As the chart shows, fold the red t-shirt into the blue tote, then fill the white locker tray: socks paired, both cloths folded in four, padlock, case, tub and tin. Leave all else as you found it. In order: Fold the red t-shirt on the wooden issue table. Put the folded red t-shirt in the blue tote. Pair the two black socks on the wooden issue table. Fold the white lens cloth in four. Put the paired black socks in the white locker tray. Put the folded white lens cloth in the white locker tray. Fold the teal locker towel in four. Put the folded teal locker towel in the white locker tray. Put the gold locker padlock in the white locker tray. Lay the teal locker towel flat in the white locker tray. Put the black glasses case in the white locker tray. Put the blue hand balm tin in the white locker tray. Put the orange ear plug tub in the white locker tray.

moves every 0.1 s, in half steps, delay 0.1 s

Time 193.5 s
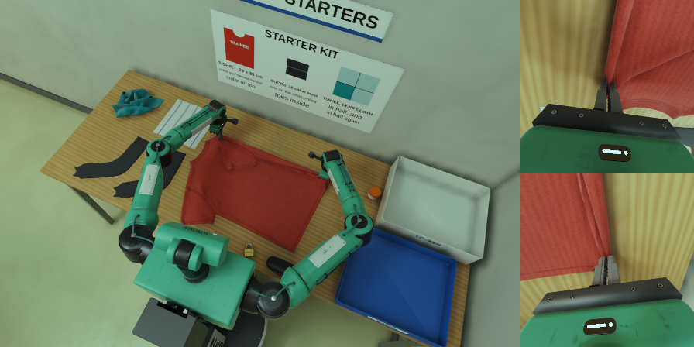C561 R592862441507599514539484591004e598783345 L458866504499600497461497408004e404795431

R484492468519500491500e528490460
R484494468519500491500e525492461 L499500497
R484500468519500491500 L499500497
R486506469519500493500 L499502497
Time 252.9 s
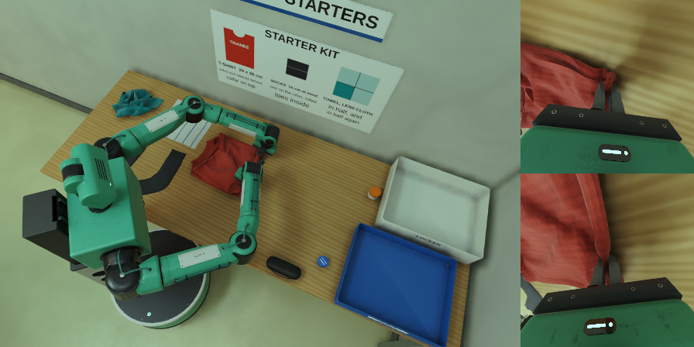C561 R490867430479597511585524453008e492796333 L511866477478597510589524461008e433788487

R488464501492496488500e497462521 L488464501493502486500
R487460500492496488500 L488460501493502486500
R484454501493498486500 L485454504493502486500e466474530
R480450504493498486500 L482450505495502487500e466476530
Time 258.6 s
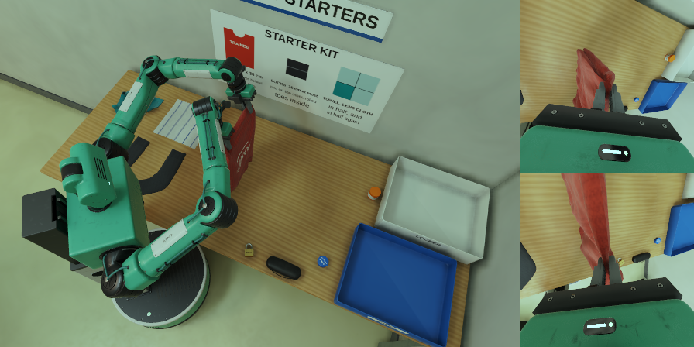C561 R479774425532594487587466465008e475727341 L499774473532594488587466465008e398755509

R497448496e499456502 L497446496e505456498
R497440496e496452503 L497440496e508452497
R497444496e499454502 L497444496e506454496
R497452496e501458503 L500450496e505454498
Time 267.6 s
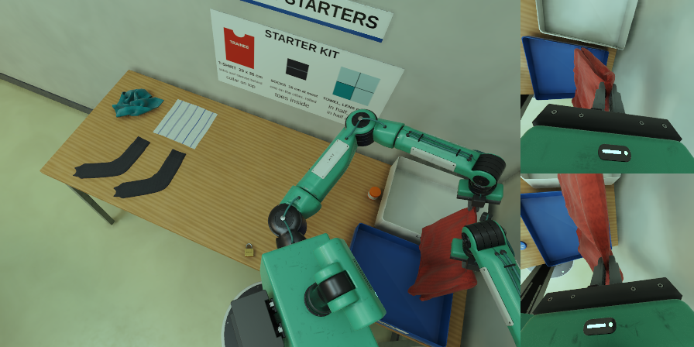C561 R665746302534593487587464466008e656698218 L684746350534593487587463466008e592719411

R509496471 L510496469
R502496486 L502496486499500497500
hold
hold
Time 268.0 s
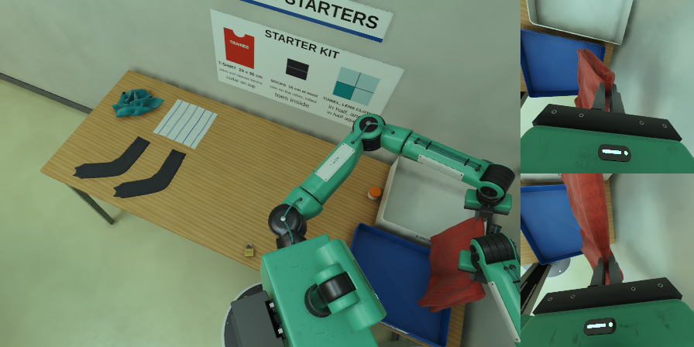C561 R667746295534593487587463466008e656700211 L686746343535593487587463466008e596718407

R496498500499500497500
hold
R499498497
hold
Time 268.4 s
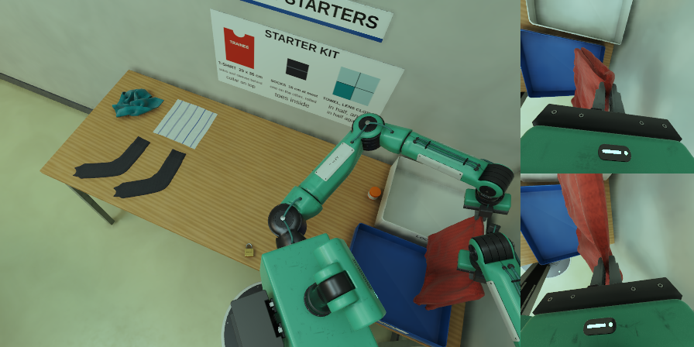C561 R667746296535593487586463466008e656700211 L686746344535593486586462466008e596718407

hold
hold
hold
hold
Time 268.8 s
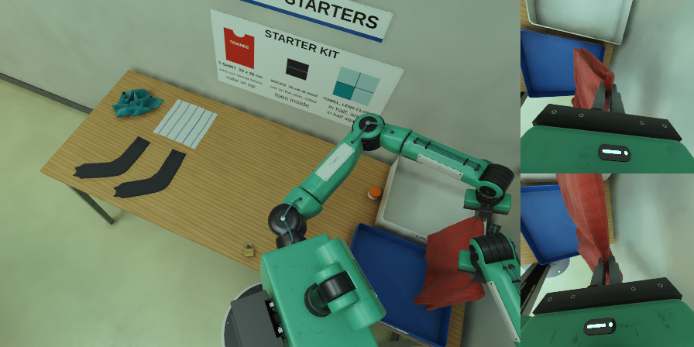C561 R667746296535593487586463466008e656700211 L686746343535593486586462466008e596718407

hold
hold
hold
hold
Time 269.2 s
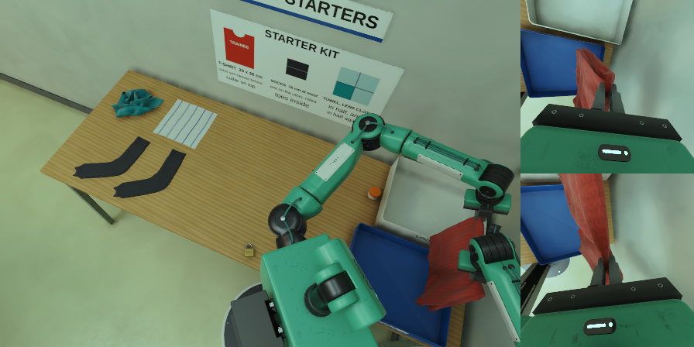C561 R667746296535593487586463466008e656700211 L686746343535593486586462466008e596718407

hold
hold
hold
hold
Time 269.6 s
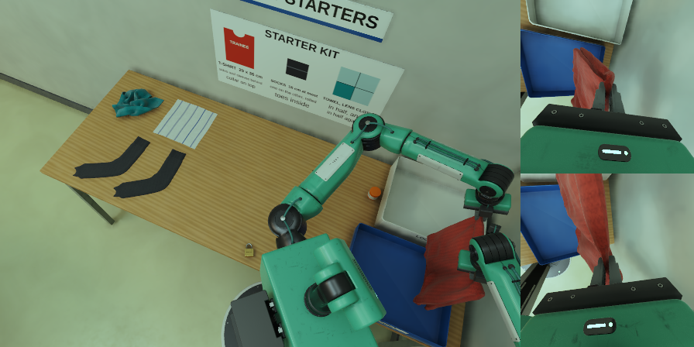C561 R667746296535593487586463466008e656700211 L686746343535593486586462466008e596718407

hold
hold
hold
hold
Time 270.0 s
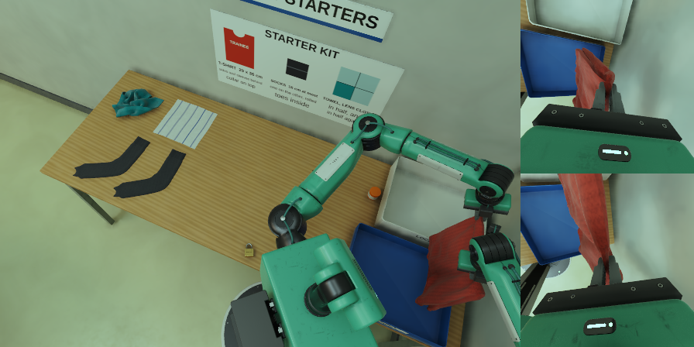C561 R667746296535593487586463466008e656700211 L686746343535593486586462466008e596718407

hold
hold
hold
hold
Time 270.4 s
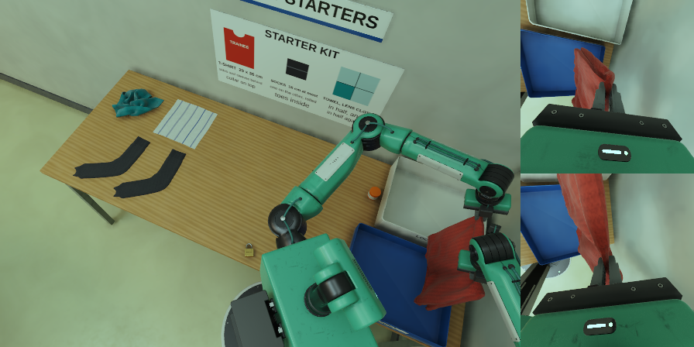C561 R667746296535593487586463466008e656700211 L686746343535593486586462466008e596718407

R501502494 L503502495
R508504488 L508506488e510498489
R516510481500502500500 L516510481501502498500
R520514476 L523512475
R523518473 L526518472
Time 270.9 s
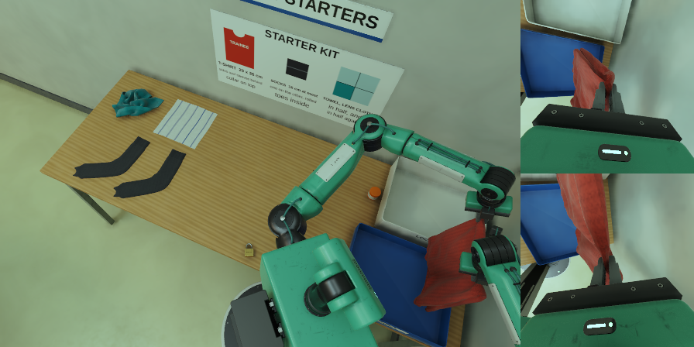C561 R669747294535593486586463466008e656701209 L688747342535593486586462466008e597718405

R526518472 L527518471
R524518472501502498500e503514475 L527518471501502498500
R523516473e501512474 L526518472
R523516473e502514477 L526516472
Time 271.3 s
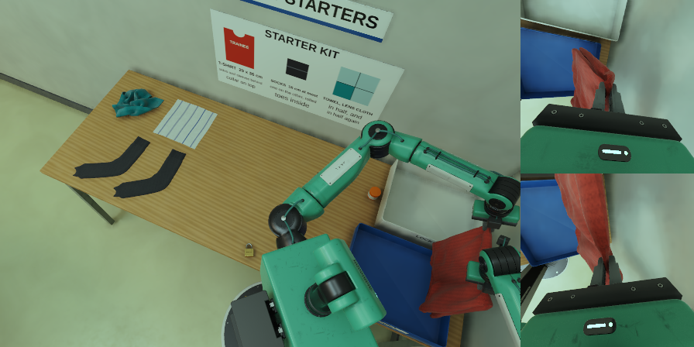C561 R675752288534593487586463465008e657704204 L694751336535593487586463465008e603719400

R523516473 L525516474
R523516473499502497500 L526516472501502498500
R523518473 L526518472
R522522477 L522522477
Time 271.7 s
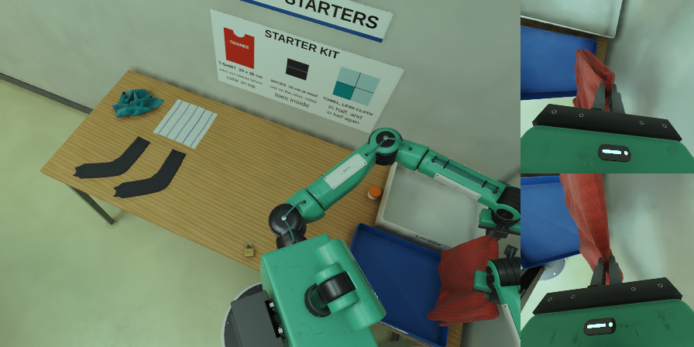C561 R680755283535593487586463464008e658707198 L700755330535593487585463464008e608721394

R517524482 L517526482
R512530488 L512530488
R507536494 L507536494e511516492
R504540497 L504540497
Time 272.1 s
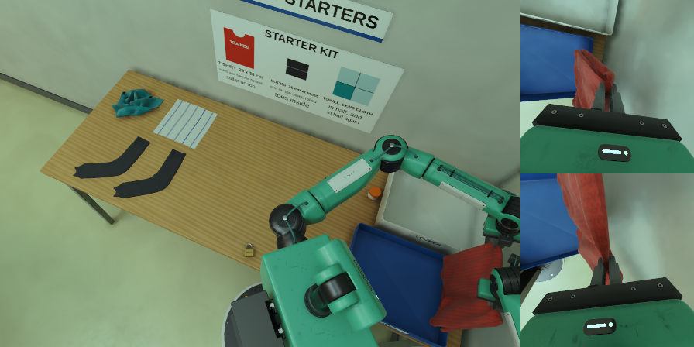C561 R684761279535593486585463464008e658711194 L705761326535593487585463463008e612724390

R503540499 L503540499
R503542499e507518499 L503540499
R504542497e506516501 L503542499
R504540497 L504540497
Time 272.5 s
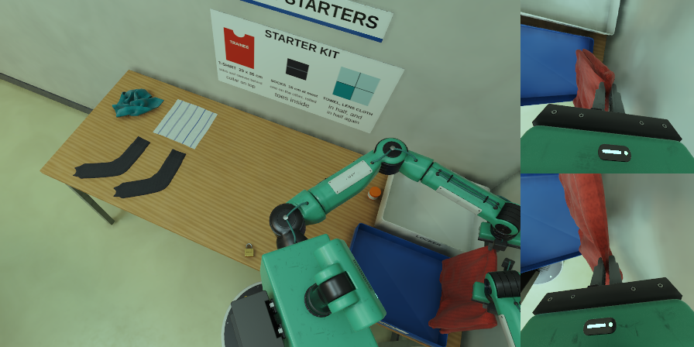C561 R686770278535593486585463464008e660715194 L706770325535593487585463463008e613728390

R501538498 L502538496
R500528500 L501528498
R500518500 L500518500
R498508499
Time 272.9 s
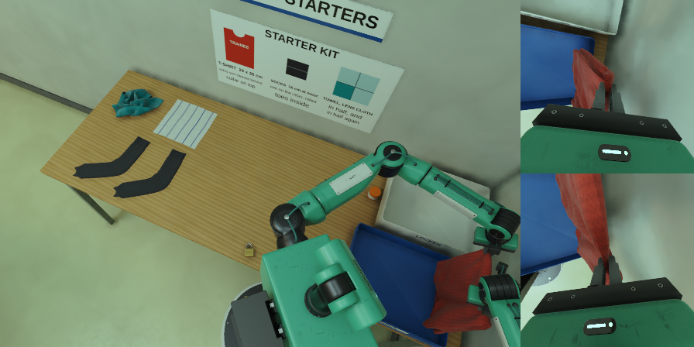C561 R687778278535593486585463464008e661719194 L707778325535593487585463463008e614732390

L496502500
hold
L497498501
hold
